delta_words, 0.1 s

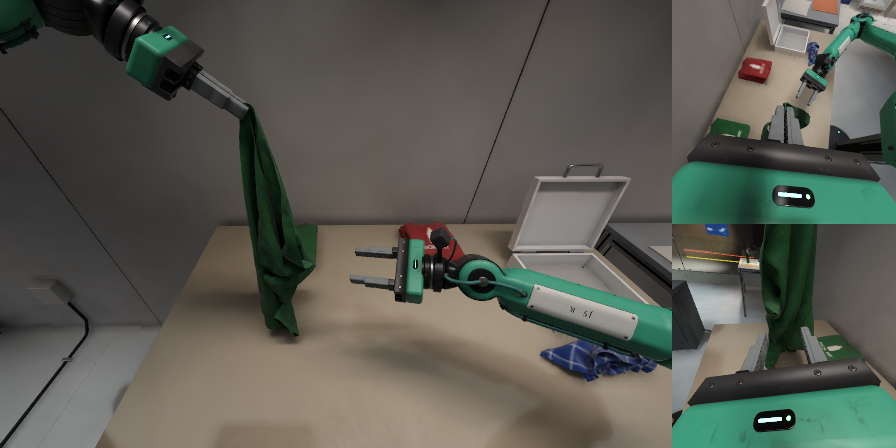R 46 384 357, -95 15 26, 21 -29 93, 49. L -146 106 416, 75 64 14, 12 8 -99, 2. Base. Head 0 38. Camera 1496, 0 62 79, 100 0 0

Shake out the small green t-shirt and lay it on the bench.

R left 3 away 4 tipaway 8 ccw 5 tipright 1 close 3 L right 0 tipaway 0 open 1 B500500500 E500500
